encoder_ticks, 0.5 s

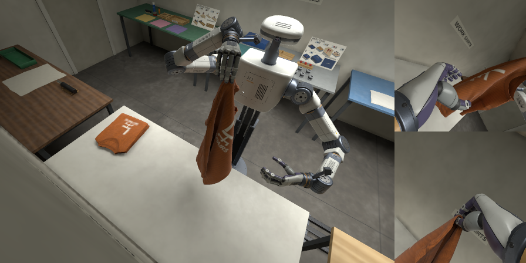R joints 102 30 -44 118 -124 91 -128, 488 -41 822, 59 27 -76, 69 32 65, 0, tips 16 41 124, 22 52 126, 4 48 126, -12 47 122, -28 49 110. L joints 12 57 -9 100 143 -55 11, 491 237 501, -25 -97 0, -97 25 0, 70, tips 15 -4 124, 21 -90 126, 4 -89 125, -12 -90 121, -28 -92 108. Torso joints 923. Base. Camera 1016 132 1183, -56 -30 -77, -54 84 7
3209,2389,1545,3385,634,3084,595,0,16,41,124,22,52,126,4,48,126,-12,47,122,-28,49,110,2180,2700,1944,3187,3673,1427,2173,70,15,-4,124,21,-90,126,4,-89,125,-12,-90,121,-28,-92,108,923,0,0,2048

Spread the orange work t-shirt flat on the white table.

3217,2383,1529,3372,613,3094,604,0,21,79,102,19,28,114,5,37,119,-12,48,122,-28,49,110,2148,2704,1955,3226,3662,1486,2180,70,15,-4,125,21,-90,125,4,-89,125,-12,-90,121,-28,-92,109,923,0,0,2048
